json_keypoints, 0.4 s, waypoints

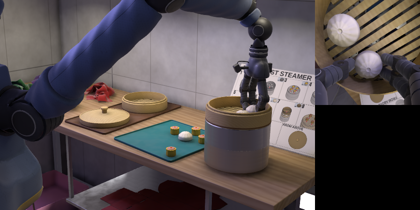R 461 -832 1015, -1 1 -100, 83 56 0, 46, tips 0 -34 177, 15 34 178, -15 34 178. Base. Camera -1017 -1061 1455, 89 35 -28, 37 -93 0
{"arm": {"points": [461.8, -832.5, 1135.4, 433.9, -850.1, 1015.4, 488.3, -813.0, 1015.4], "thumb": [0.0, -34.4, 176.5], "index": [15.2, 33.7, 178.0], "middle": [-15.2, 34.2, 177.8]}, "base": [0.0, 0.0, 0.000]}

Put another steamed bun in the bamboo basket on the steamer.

{"arm": {"points": [462.0, -833.1, 1136.6, 432.8, -851.6, 1016.6, 489.8, -812.8, 1016.6], "thumb": [0.0, -36.7, 176.6], "index": [15.2, 35.9, 178.1], "middle": [-15.2, 36.4, 177.9]}}
